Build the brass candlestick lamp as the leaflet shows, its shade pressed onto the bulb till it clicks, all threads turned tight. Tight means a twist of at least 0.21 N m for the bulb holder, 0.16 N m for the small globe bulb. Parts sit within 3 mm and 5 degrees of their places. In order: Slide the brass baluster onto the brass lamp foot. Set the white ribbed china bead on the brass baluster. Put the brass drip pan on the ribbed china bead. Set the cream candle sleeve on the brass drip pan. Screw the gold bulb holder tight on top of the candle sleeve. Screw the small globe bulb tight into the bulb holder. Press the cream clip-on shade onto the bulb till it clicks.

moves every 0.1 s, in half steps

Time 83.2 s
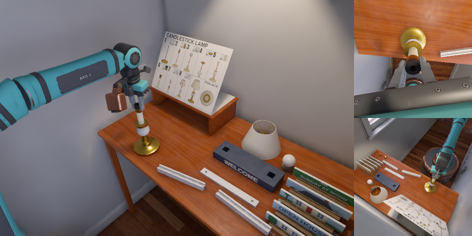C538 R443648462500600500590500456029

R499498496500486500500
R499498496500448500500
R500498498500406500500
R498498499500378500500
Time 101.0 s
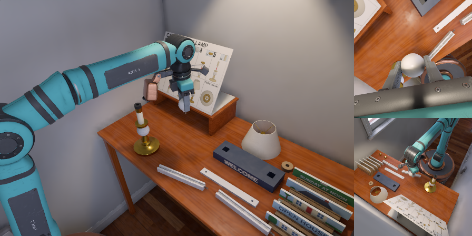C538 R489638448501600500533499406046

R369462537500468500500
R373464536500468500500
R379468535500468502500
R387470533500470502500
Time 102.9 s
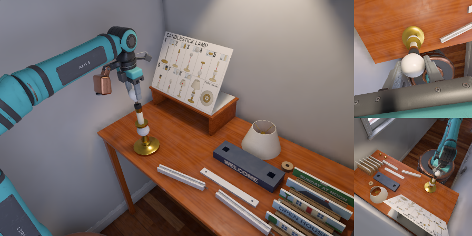C538 R442633462501600499569499427046

hold
R500498498
R501502498
R502506500
R502508500
R500510498
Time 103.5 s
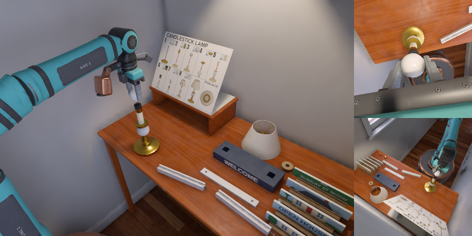C538 R443634462501600499569499427046

R500510498
R500510498
hold
R498502499
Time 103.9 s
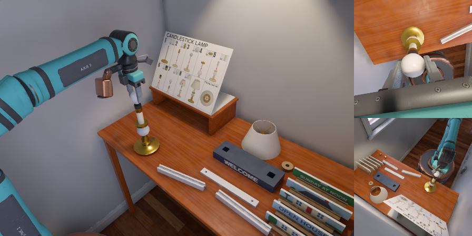C538 R443636462501600499569499427046

hold
hold
R498500500500546500500
R498500500502592500500
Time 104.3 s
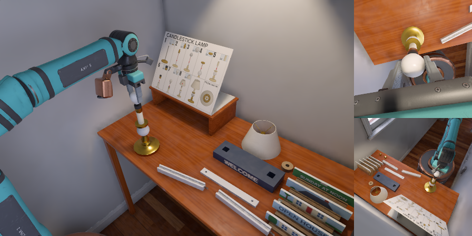C538 R443636461501600500564499423046

R498500500502626500500
R498500500502630500500
R498500500502632500500
R496500501502632500500
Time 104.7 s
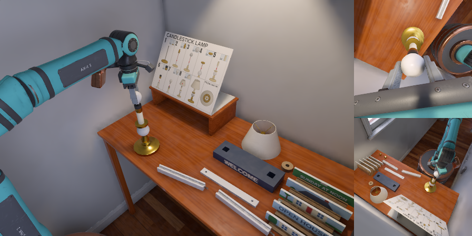C538 R443636462501600499489499401046

R496500501502632500500
R496500501502632500500
R498502500502632500500
R498502500502632500500
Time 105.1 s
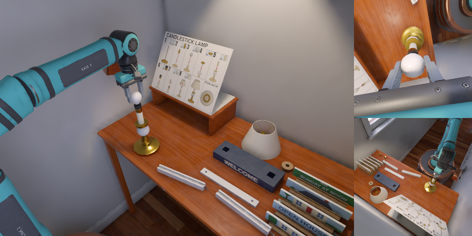C538 R443636462500600499419500442046

R498502500502632500500
R496502501501632498500
R496502501501632498500
R496502501501632498500
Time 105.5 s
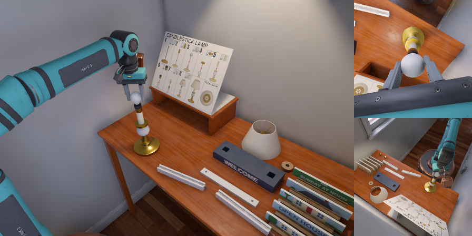C538 R443636462500600499402500521046

R498502500501632498500
R498502500501632498500
R498502500500632498500
R496502501500632498500
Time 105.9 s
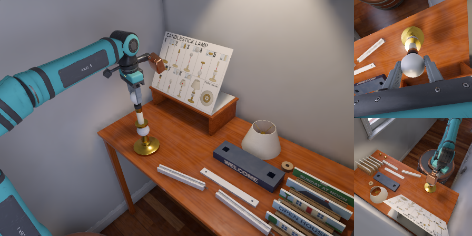C538 R443636462500600500450500586046

R496502501500632498500
R496502501500632500500
R498502500500632500500
R498502500500632500500
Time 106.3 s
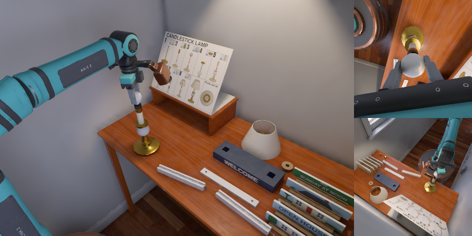C538 R443636462500600500530500595046

R496502501500632500500
R496502501500632500500
R496502501500632500500
R496502501500632502500
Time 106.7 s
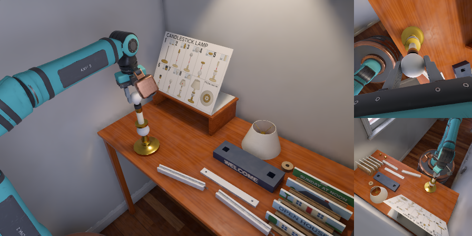C538 R443636461501600500591499542046

R498502500500632502500
R498502500502624500500
R498502500502586500500
hold
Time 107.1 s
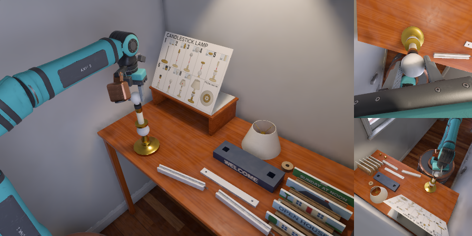C538 R443636461501600500595499469046

hold
R498502500500502500500
hold
hold
R498498499
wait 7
R498498499500500500511
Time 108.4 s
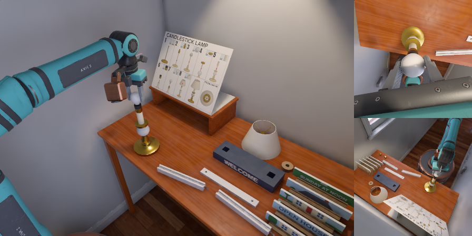C538 R443636461501600500593499464046

R498498500500498500500
R498500500500488500500
R498498500500452500500
R500498500500412500500
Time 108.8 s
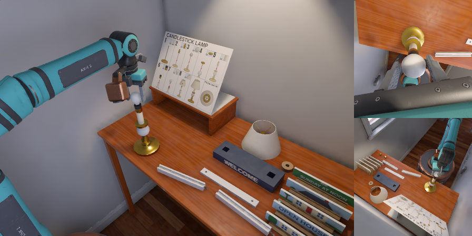C538 R443637462501600500597499474057

R500496498500384500500
R500496498500376500500
R498496499500374500500
R498496499500376500500
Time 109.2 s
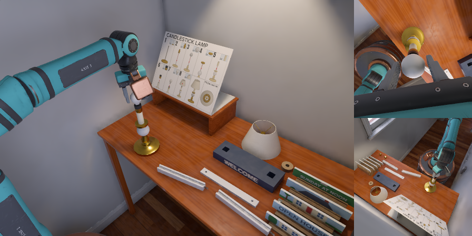C538 R443636462500600500588500548057

R500498498500376500500
R500498498500376500500
R500498498500376500500
R498498499502376500500
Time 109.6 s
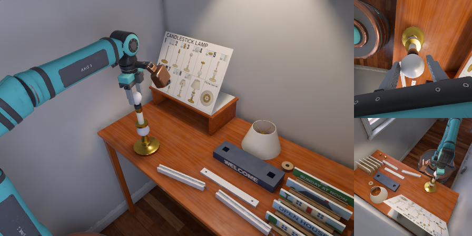C538 R443636462500600499528501596057

R500498498502376500500
R500496498502376500500
R500496498500376500500
R498498499500376500500
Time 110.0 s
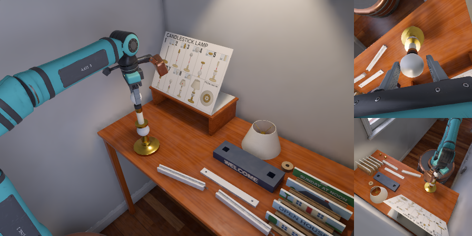C538 R443636462500600500451500587057

R500498498500376500500
R500498498500376500500
R500498498500376500500
R500498498500376500500
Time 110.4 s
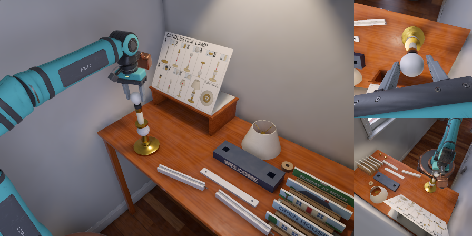C538 R443636462501600499404501526057

R500498498500376502500
R500498498500376502500
R500498498500376502500
R500498498500376500500
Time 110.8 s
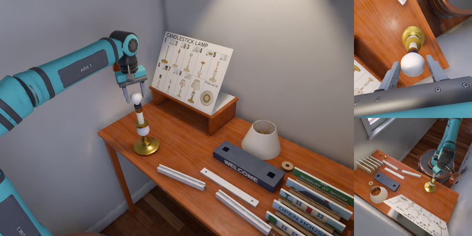C538 R443636462500600500409500459057

R500496498500376500500
R498498499500376500500
R498498499498376500500
R500498498498380500500
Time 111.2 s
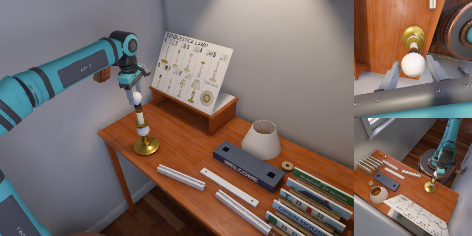C538 R443636462501600500475501403057

R500498498498412500500
R500498498500448500460
R498498499500480500460
R500498498500504500460
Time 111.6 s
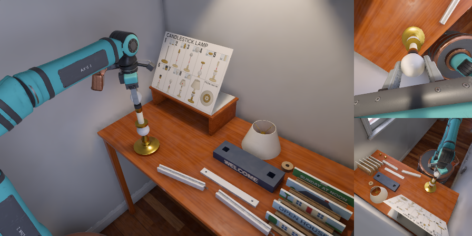C538 R443636462500600500517500401046

R500498498500548500490
R498498500500590500490
R498498500500618500490
R498498500500628500500
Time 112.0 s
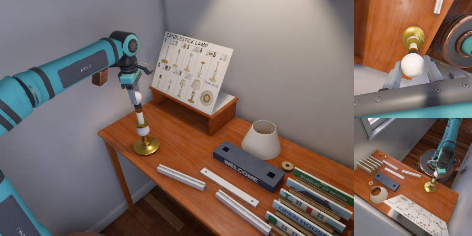C538 R443636462501600500473500404046

R498498499500628500500
R498498499500628500500
R498498499500628500500
R498498500500628502500
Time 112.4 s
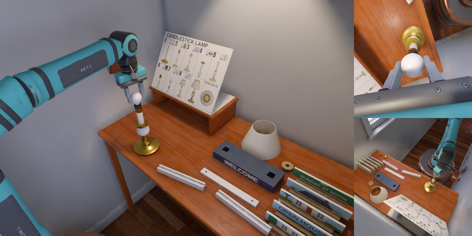C538 R443637462501600500412501453046

R498498500500628500500
R498498500502628500500
R498498499502628500500
R498498499502628500500
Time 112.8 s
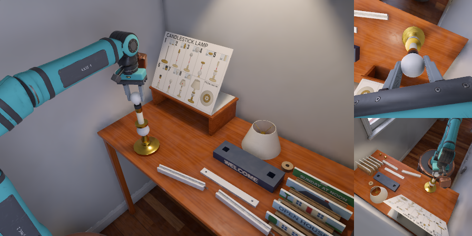C538 R443637462501600499405501531046

R498498500502628500500
R496498501502628500500
R496498501502628500500
R496498501502628500500
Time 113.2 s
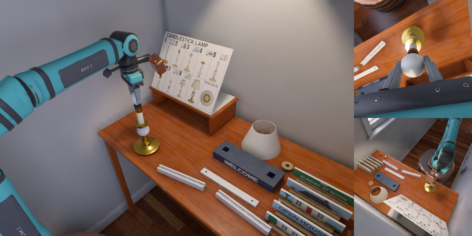C538 R443637462500600499456501590046

R498498500502628500500
R498498500502630500500
R498498500502630500500
R496498501502628500500
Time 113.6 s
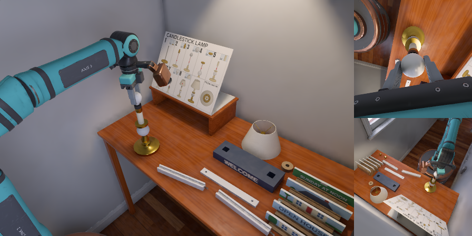C538 R443637461500600499525501597046

R496498501502628500500
R496498501502628500500
R499498502501628498500
R499498502501628498500
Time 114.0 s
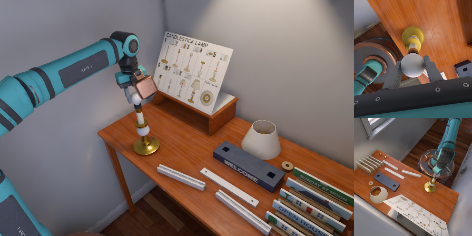C538 R443637461500600500592500540046

R498500500501628498500
R498500500501620498500
R498500500501584498500
hold
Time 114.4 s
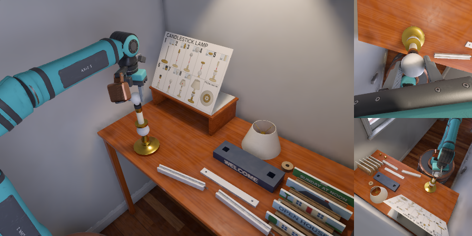C538 R443637462500600500595500469046

hold
hold
hold
R498498499500500500500
hold
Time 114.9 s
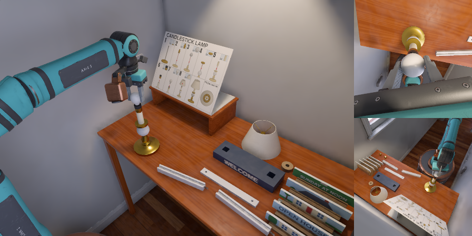C538 R443637462500600500594500465046

hold
hold
R498498500500498498511
R499498502500490498500
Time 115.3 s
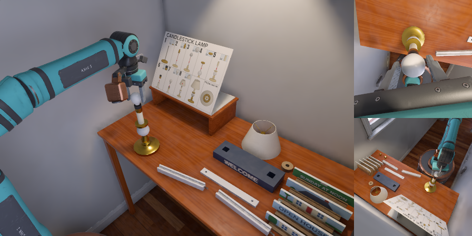C538 R443637462500600500594500466057

R498498500500452498500
R500498498500412500500
R500496498500384500500
R500496498500378500500
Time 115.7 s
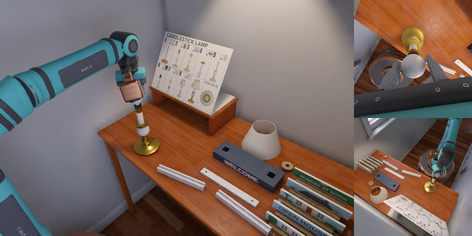C538 R443637462500600500598500520057

R498496499500376500500
R498498499500376500500
R500498498500376500500
R500498498500376500500
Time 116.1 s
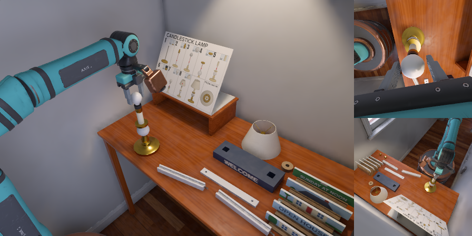C538 R443637462500600500555500584057

R500498498500376500500
R500498498502376500500
R500498498502376500500
R500498498502376500500
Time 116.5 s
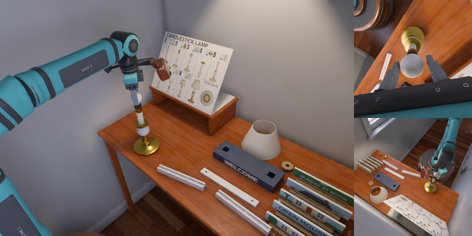C538 R443637462500600500489500599057

R498498499500376500500
R498498499500376500500
R500496498500376500500
R500496498502376500500
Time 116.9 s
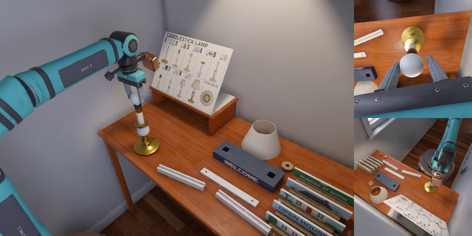C538 R443637462500600499415501553057

R500498498500376500500
R499498496500376500500
R500498498500376500500
R500498498500376502500
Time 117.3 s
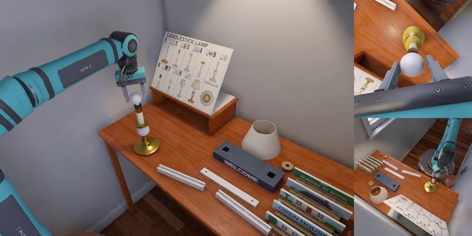C538 R443637462501600500403501477057

R500498498499376502500
R500498498498376500500
R500498498500376500500
R500498498500376500500
